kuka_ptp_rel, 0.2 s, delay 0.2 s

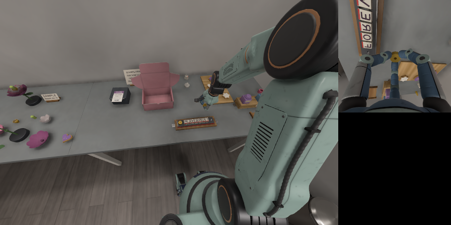R joints 9 21 118 3 24 6, 451 -73 111, 17 -3 -98, 94 -28 17, 18, tips 0 -16 146, 16 9 146, -15 9 146. Torso joints 283. Base. Head -6 57. Camera 41 203 700, 54 -5 -84, -10 -100 0

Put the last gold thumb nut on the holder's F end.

PTP_REL {A1 2.33, A2 0.95, A3 2.38, A4 1.36, A5 -1.35, A6 -1.16}
GRIP(4.0)
